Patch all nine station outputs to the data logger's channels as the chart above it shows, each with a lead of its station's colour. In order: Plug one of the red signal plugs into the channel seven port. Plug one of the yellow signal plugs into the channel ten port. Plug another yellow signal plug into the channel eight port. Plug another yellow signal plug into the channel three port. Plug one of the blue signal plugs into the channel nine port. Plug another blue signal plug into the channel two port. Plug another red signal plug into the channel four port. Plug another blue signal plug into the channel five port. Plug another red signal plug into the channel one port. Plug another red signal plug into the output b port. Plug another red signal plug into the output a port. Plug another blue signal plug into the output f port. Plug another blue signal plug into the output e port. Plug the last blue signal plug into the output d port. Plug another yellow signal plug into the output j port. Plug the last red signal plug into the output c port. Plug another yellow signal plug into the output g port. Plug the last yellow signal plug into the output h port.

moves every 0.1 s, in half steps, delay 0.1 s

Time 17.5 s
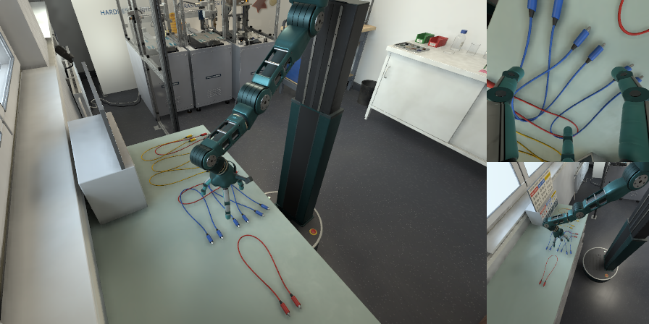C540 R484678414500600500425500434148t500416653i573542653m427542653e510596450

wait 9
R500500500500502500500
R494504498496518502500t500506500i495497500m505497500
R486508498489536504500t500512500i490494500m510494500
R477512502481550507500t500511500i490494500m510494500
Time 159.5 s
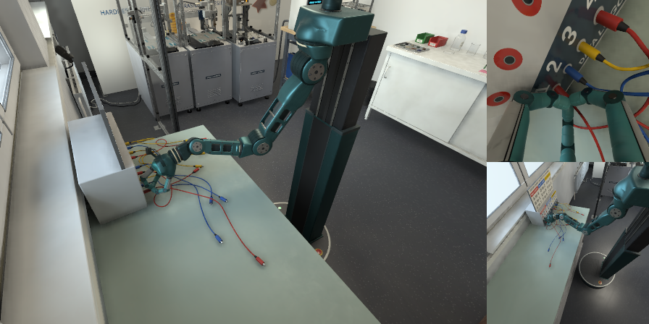C540 R412681426446578467567563540001t500495633i509505637m491505637e518655470

R490498493
R494498494
R496498498
R500498500
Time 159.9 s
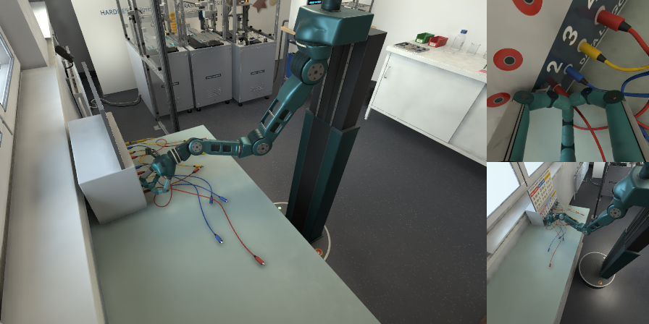C540 R412681426446578467567563540001t500495633i509505637m491505637e518655470

R502498501
R502498501
hold
hold
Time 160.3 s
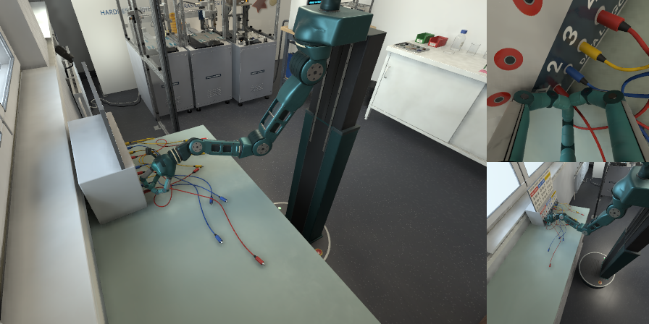C540 R413681426446578467567563539001t500495633i509505637m491505637e518656470

R504498502t500507495i483490485
R507498504t500500499i490494491m509495491
Rt500491502i501501497m499501497
Rt500487503i507504499m493504499
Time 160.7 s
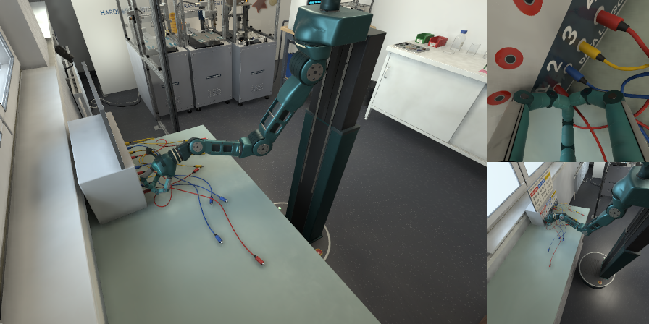C540 R413681426446578467567563539001t500494633i509505637m491505637e519656470

Ri508505500m492505500
hold
Rm497502501
hold
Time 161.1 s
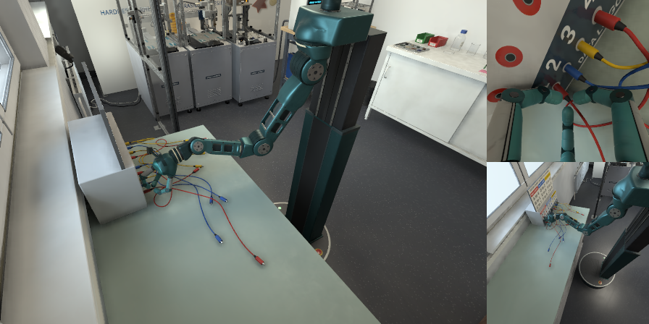C540 R414681426446578467567563539020t500482636i516509636m484509636e519656470

Rm501500500
R500502500
hold
hold
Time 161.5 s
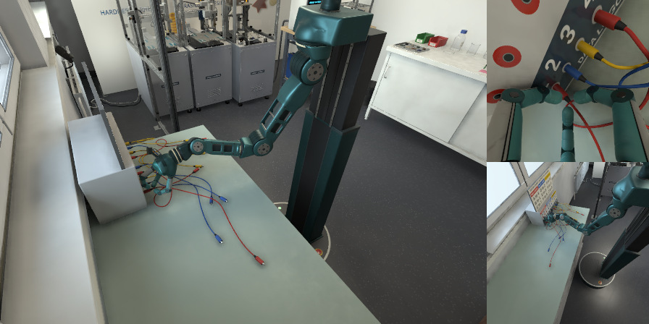C540 R413681426446578467567563540021t500481636i516509636m484509636e519656470

hold
R504498502
R508492507
R515484510
R523474512i499500500
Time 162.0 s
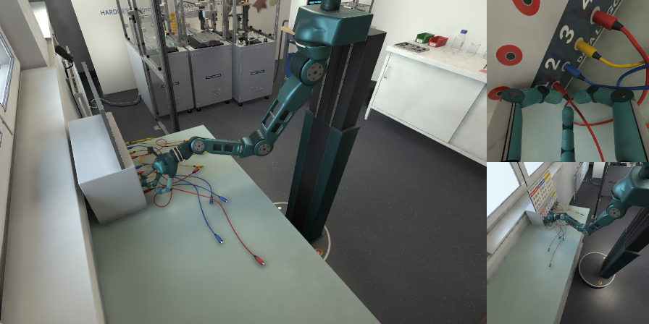C540 R415680427446578467567563539021t500481636i517510637m484509636e520656471

R541470508503486499500
R559470500504472497500
R581478480504458497500
R600488458504448497500
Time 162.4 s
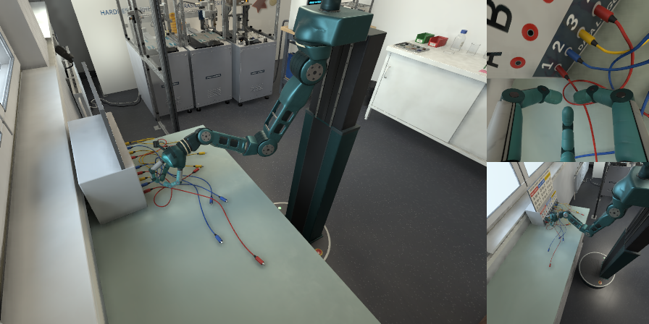C540 R425674428452579462561562549020t500481636i516509636m484509636e524659473

R607496440501442498500
R607502428499440497500
R605506423499442497500
R603508419501442498500
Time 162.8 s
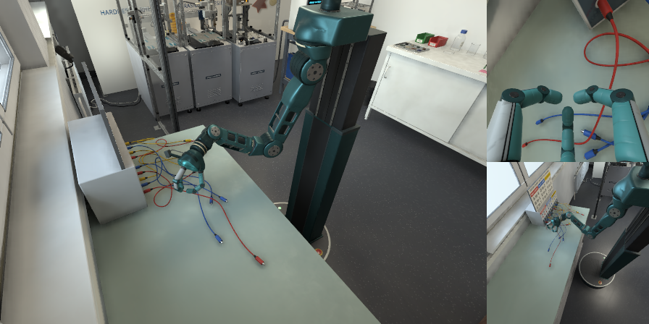C540 R449673414472580446536560571020t500481636i516509636m484509636e531661474

R602512416501442498500
R599512417499444497500
R600512415499444497500
R600514415499442497500
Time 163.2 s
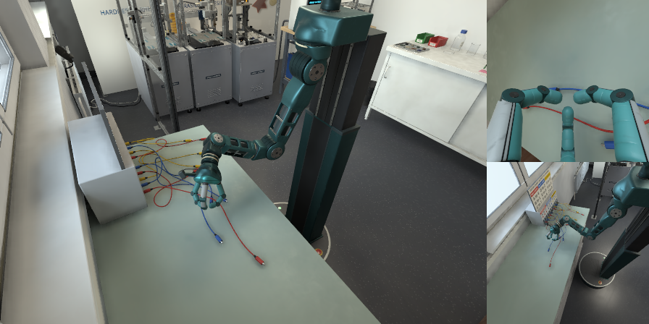C540 R472676396497580440503560580020t500481636i516509636m484509636e532661471

R598516414498442499500
R598518414498444499500
R594518419499444497500
R587520422501446498500
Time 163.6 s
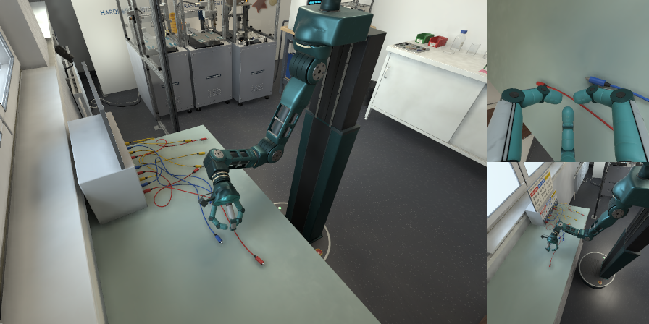C540 R494680378522580445470560574020t500481636i516509636m484509636e529659462

R571524436500452500500
R555526452500460500500
R535522469500474500500
R518516483502484501500
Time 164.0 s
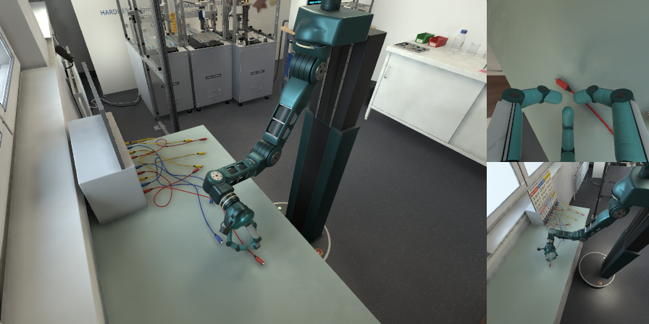C540 R509685365539581456447559561020t500481636i516509636m484509636e524652449

R506508494
hold
R500500500
hold
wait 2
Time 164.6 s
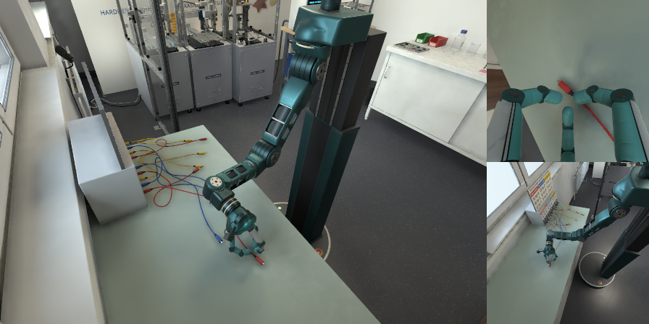C540 R511687364541581458444559559020t500481636i516509636m484509636e523650446

hold
R500498500
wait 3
R507514492497498501500
R510530485
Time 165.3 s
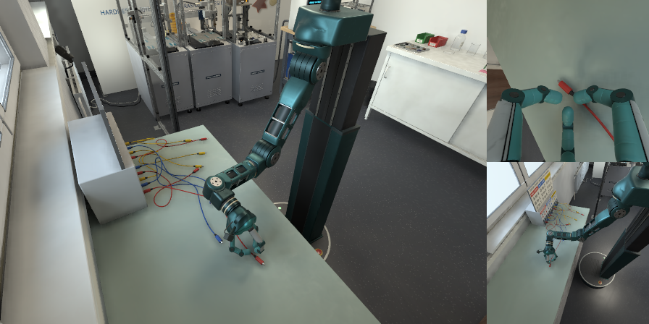C540 R511687364541581458444559558020t500481636i516509636m484509636e523650446

R511530483
R509524487t500503500i498499500m502499500
R506516494t500505500i496497500m504498500
R502514501
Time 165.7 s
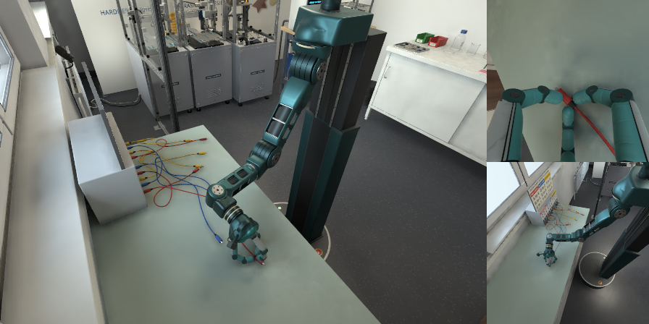C540 R513692360541581457443559557018t500483636i515509636m485508636e523649444

Rt500504500i496498500m504498500
R501512498t500504500i496498500m503498501
R501506498t500504500i496498500m503498501
R503500499t500501499i498499498m502499499
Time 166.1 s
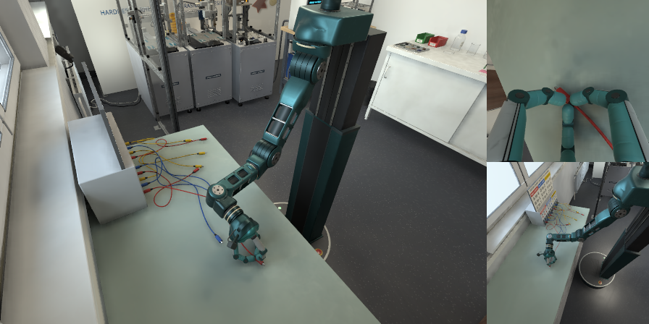C540 R513692361541581458443559558009t500488636i511506637m489506636e523649444

R503496499t500502498i496498496m504498497
R502492501t500501498m504498496
R498486504i495497496m504498496
R497482505t500501499m505497496
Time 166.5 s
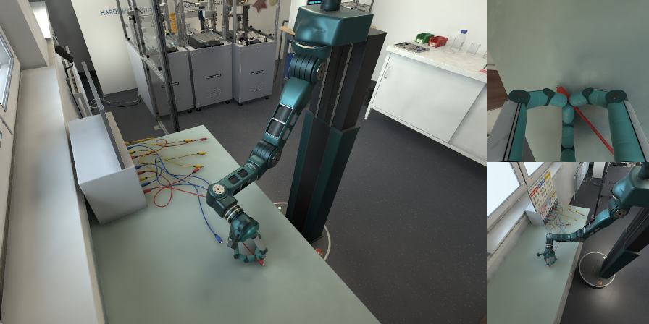C540 R513691361541581458443559558006t500489635i510506636m490506636e524650444

R495478504t500503498i494497496
R496478503i493496496m506496496
R497486501t500504498i493496495
Rt500504498i492495494m508496494
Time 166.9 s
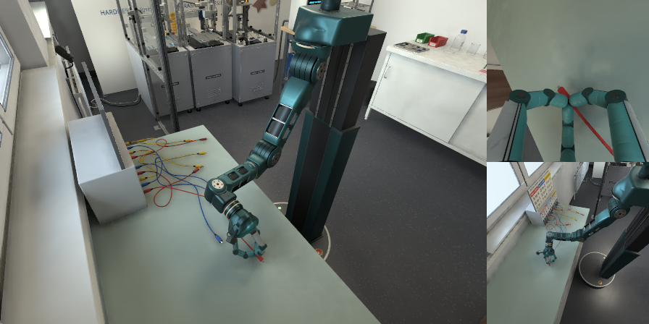C540 R512686361541581458443559558005t500490634i510506636m490506636e524650445

Rt500504498i491495494m509495494
Rt500503499i491495494m509495494
Rt500503499i490494493m510494493
R500506500t500504499i489494492m511494492
